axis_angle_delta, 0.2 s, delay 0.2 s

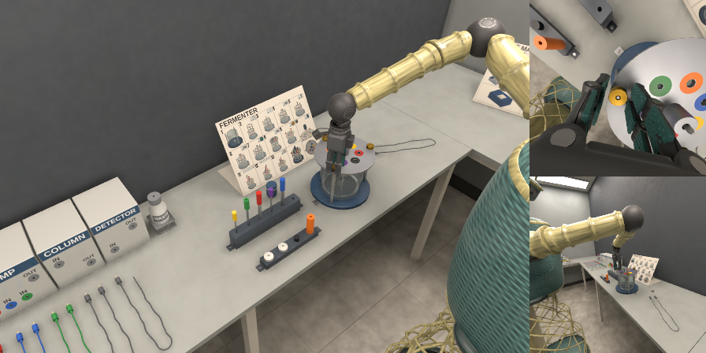R 671 -13 201, 0 -1 -100, 49 -87 0, 36. Base. Camera -34 775 1112, 60 -42 -68, -59 -80 -3

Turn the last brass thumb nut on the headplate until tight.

position: 0.0 0.0 0.0; rotation: 0.57 0.45 0.69 0.2; gripper: 0.0
base: 0.0 0.0 0.0
